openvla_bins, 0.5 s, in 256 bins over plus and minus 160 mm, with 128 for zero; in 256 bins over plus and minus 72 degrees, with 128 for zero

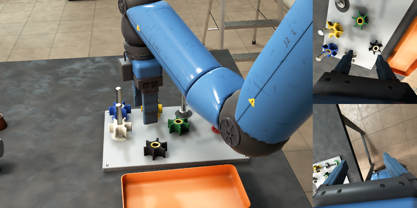R 365 -131 973, -15 66 74, 98 18 5, 94. L -23 9 894, 3 85 52, 29 49 -82, 62. Camera 571, -3 -86 -52

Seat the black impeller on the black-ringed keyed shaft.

128 128 128 128 128 128 255 141 165 125 128 125 126 167
